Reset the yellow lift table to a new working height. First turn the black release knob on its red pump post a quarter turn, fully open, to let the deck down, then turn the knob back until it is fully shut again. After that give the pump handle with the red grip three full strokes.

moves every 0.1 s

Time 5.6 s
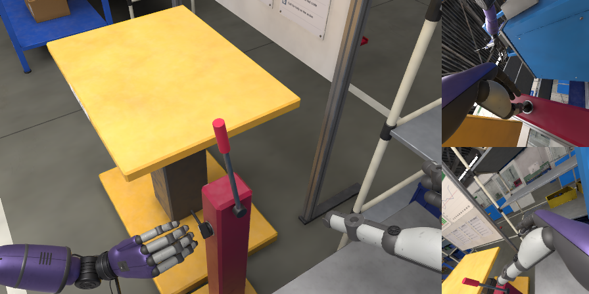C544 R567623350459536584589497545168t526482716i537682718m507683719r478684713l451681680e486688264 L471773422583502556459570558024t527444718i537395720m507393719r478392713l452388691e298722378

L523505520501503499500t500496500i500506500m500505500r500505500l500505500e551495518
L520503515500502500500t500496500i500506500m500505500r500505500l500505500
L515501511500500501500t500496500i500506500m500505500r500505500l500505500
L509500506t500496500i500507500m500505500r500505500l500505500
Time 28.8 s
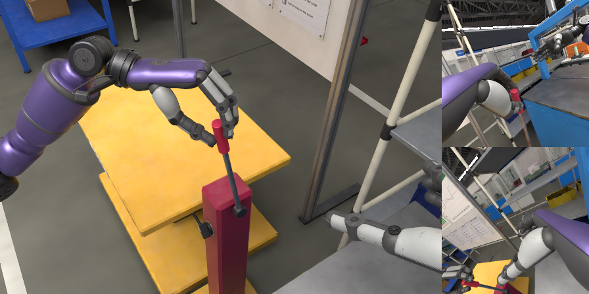C544 R567623350459536584589497545168t526482716i537682718m507683719r478684713l451681680e486688264 L496652420555578469417556495019t527439716i537391719m506397720r478401712l452398691e340693417

L501497499
L491500493502497492500
L479504485504498489500
L467509478506500487500
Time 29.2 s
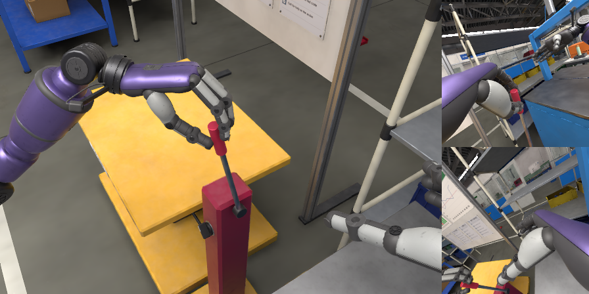C544 R567623350458536583589497546168t526482716i537682718m507683719r478684713l451681680e487688264 L492653417560576474421561495019t528440716i537391719m506398720r478401712l452398691e336696415

L458514472507500486500e441530480
L454519470507501485500e418517491
L454523470507502485500e409504498
L455526471507503485500e410492501
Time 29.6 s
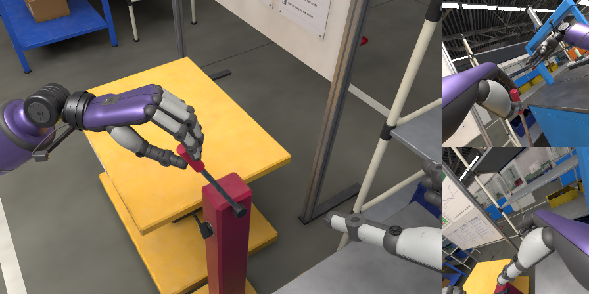C544 R567623350458536583589497546168t526481716i537682718m507683719r478684713l451681680e487688264 L476661407574565484434575503019t527440716i537391719m506397720r478401712l452398691e304703410

L459528473506503487500e418483504
L463529475505503488500e434483500
L466528477505504489500
L471526480504503491500e462486498
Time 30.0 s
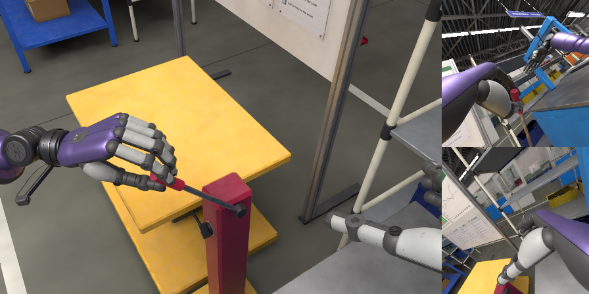C544 R567623350458536583589497546168t526482716i537682718m507683719r478684713l451681680e487688264 L463671398584553490448585511019t527439716i537391719m506397720r478401712l452398691e271698406

L477523484503502494500e478500488
L480522486503503495500e493523465
L480522486503503494500e501538447
L479526485504503493500e504544433
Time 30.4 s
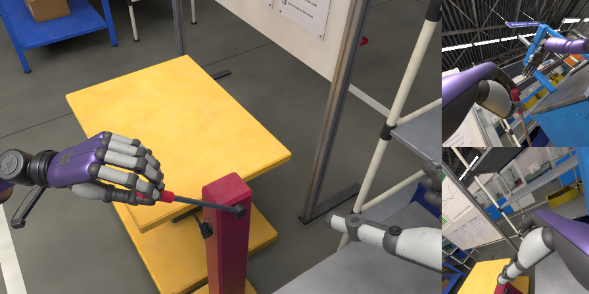C544 R567623350458536583589497546168t526482716i537682718m507683719r478684713l451681680e487688264 L456678394588547492455588516019t527439716i537391719m506396720r478401712l452398691e261702394

L478530484504502492500e505542428
L477533484504502491500e505534431
L477537484504502491500e506526438
L478538484505502491500e510522440
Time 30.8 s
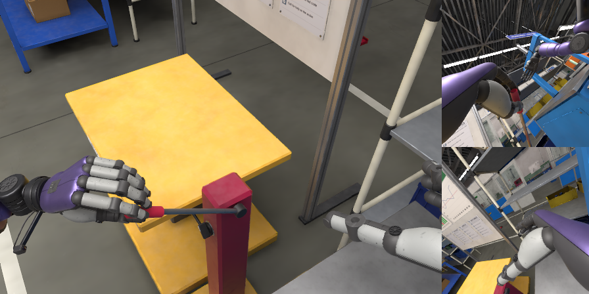C544 R567623350458536583589497546168t526482716i537682718m507683719r478684713l451681680e487688264 L448691388594533496469592525019t527438716i537391719m506396721r478401712l452398691e259716362

L482534487504502493500
L487525490502502496500
L494511495
L499499498499503503500
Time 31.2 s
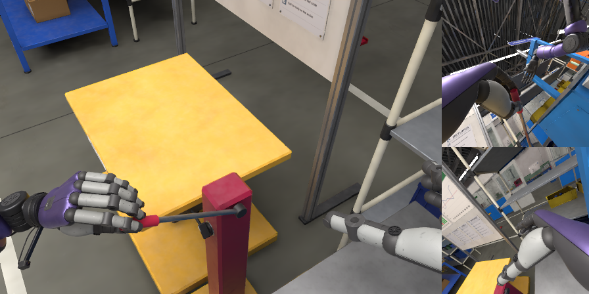C544 R567623350458536583589497546168t526482716i537682718m507683719r478684713l451681680e487688264 L445697386596527497475593527019t526438716i537390719m506396721r478401712l452398691e262721344

L505487502497503507500
L510478505495502508500e498484568
L514474507495502508500e503480575
L514475508496502508500e512481567
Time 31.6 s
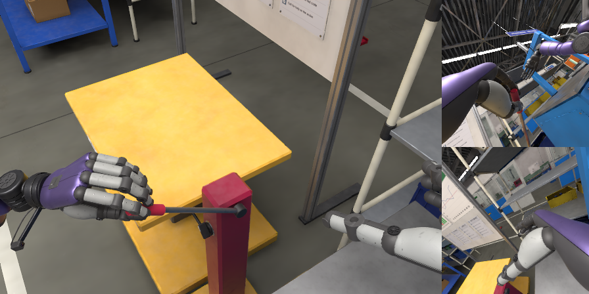C544 R567623350459536584589497545168t526482716i537682718m507683719r478684713l451681680e486688264 L451686390591540494462590520019t526438716i537391719m506396720r478401712l452398691e258713370

L515476508496502507500e519482559
L515477508496502506500e522482554
L514481507496502505500e524484544
L513483507496501504500e525487536
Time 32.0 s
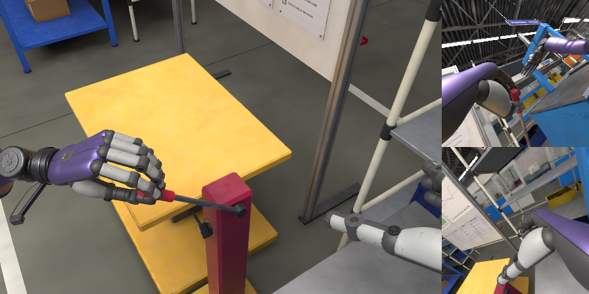C544 R567623350459536584589497545168t526482716i537682718m507683719r478684713l451681680e486688264 L458677395586550490452587514019t526438716i537391719m506396720r478401712l452398691e260697401

L512484506497501504500e525486533
L513484506497501504500e527487530
L516482508496501505500e534498519
L519480510495501506500e543510510
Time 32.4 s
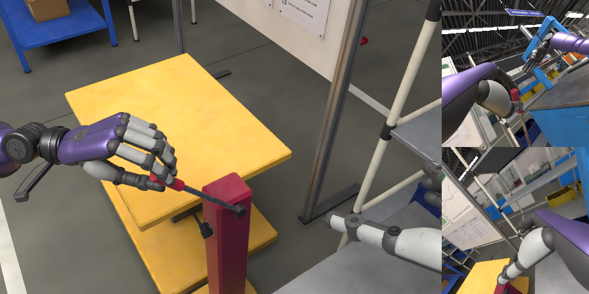C544 R567623350459536584589497545168t526481716i537682718m507683719r478684713l451681680e486688264 L465669400581558487443582509018t527437716i537390720m506396720r478401712l452398691e268689415

L521479511495501505500e547509511
L524479513494500506500e549503516
L527479515494500507500e554497518
L530478517494500507500
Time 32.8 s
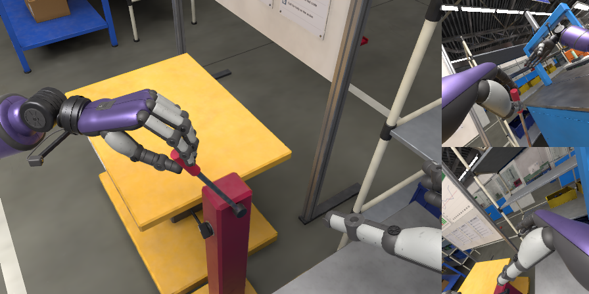C544 R567623350459536584589497545168t526481716i537682718m507683719r478684713l451681680e486688264 L476661407571568481432573503019t527438716i537390719m506396720r478401712l452398691e289689422

L532480518493500507500
L532482519493500506500
L532484519494500506500
L533486518494499505500
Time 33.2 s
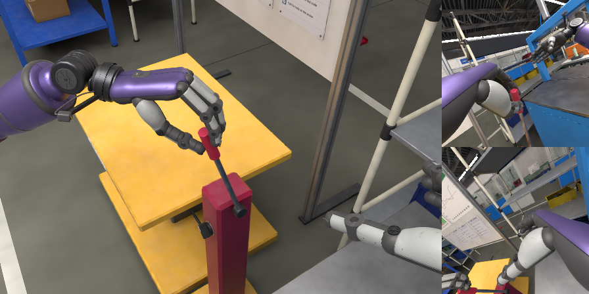C544 R567623350459536584589497545168t526481716i537682718m507683719r478684713l451681680e486688264 L491654416559576472421561497019t528438716i537390719m506396720r478401712l452398691e312680432

L527489515495498504500
L518493509497498501500
L505496501
L494500495502498493500
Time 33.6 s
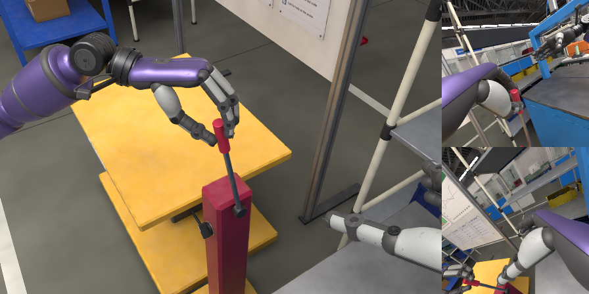C544 R567622350459536584589497545168t526481716i537682718m507683719r478684713l451681680e486688264 L497652420554578470417555494018t528439716i537392719m506398720r478401712l452398691e324674436

L483504488503498490500
L469508479505499488500
L460513473506500486500e447522486
L457517472507501485500e434505495
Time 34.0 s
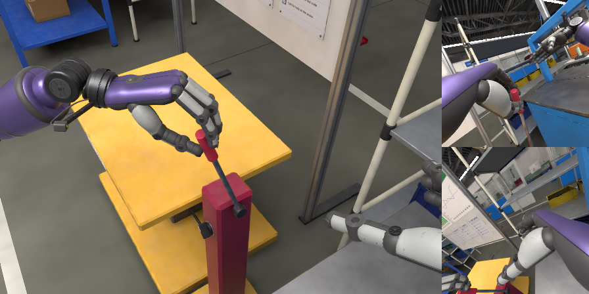C544 R567623350458536583589497546168t526481716i537682718m507683719r478684713l451681680e487688264 L486656413566572479426567497019t528439716i537391719m506397720r478401712l452398691e308681432

L456520472507502485500e429487502
L456525471506503486500e432476504
L456528471506503486500e439470504
L458531472506503487500e449471503
